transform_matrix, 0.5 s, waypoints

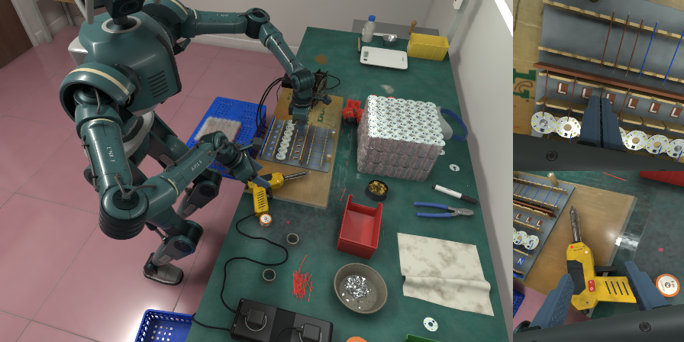R 438 -138 101, 55 31 -78, 48 -87 -1, 62. L 531 165 39, 8 0 -100, -7 -100 0, 0. Base. Camera 550 -822 868, -12 67 -73, 98 19 1
right matrix: 0.680 0.484 0.550 0.438 0.373 -0.875 0.310 -0.138 0.631 -0.006 -0.776 0.101; gripper: 0.062
left matrix: 0.994 -0.072 0.079 0.531 -0.072 -0.997 -0.005 0.165 0.079 -0.001 -0.997 0.039; gripper: 0.000
base: 0.000 0.000 0.000

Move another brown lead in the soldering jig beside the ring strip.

right matrix: 0.679 0.484 0.551 0.438 0.372 -0.875 0.310 -0.138 0.632 -0.005 -0.775 0.101
left matrix: 0.994 -0.072 0.078 0.534 -0.072 -0.997 -0.004 0.165 0.078 -0.001 -0.997 0.029; gripper: 0.003
